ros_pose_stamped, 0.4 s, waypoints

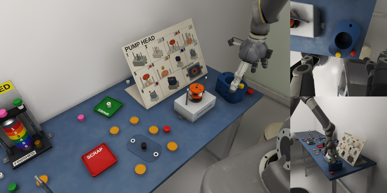R 500 -292 132, -1 2 -100, 37 -93 -2, 152, tips 0 -93 176, 30 122 159, 0 90 178, -30 124 157. Base. Camera -13 329 703, 70 -23 -68, -37 -92 -7
pose: {position: {x: 0.4997, y: -0.2915, z: 0.1319}, orientation: {x: -0.982, y: -0.191, z: 0.003, w: 0.009}}
gripper: {position: 0.1523}
thumb: {thumb_x: 0.0000, thumb_y: -0.0928, thumb_z: 0.1764}
index: {index_x: 0.0303, index_y: 0.1220, index_z: 0.1594}
middle: {middle_x: 0.0000, middle_y: 0.0897, middle_z: 0.1780}
ring: {ring_x: -0.0303, ring_y: 0.1241, ring_z: 0.1574}
base: {forward: 0.0000, left: 0.0000, turn_left: 0.000}

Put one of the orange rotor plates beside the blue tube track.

pose: {position: {x: 0.5030, y: -0.2775, z: 0.1455}, orientation: {x: -0.976, y: -0.219, z: 0.003, w: 0.005}}
gripper: {position: 0.1333}
thumb: {thumb_x: 0.0000, thumb_y: -0.0807, thumb_z: 0.1755}
index: {index_x: 0.0303, index_y: 0.1259, index_z: 0.1555}
middle: {middle_x: 0.0000, middle_y: 0.0755, middle_z: 0.1783}
ring: {ring_x: -0.0303, ring_y: 0.1244, ring_z: 0.1571}
base: {forward: -0.0002, left: 0.0000, turn_left: 0.000}
